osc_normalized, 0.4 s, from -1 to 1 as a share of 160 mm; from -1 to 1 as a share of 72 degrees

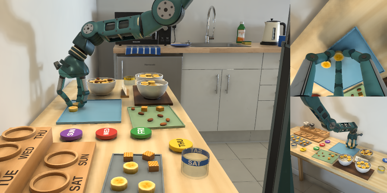R 588 52 842, 0 0 -100, -76 -64 0, 26, tips 0 -21 153, 19 11 153, -18 11 153. Base. Camera 104 850 1109, 27 -93 -26, -96 -28 0

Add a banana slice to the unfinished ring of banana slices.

[-0.008, -0.011, 0.102, 0.006, 0.004, -0.007, 0.87, 0.000, 0.000, 0.000, 0.000, 0.000, 0.000, 0.001, -0.001, -0.006, 0.000, 0.000, 0.000]
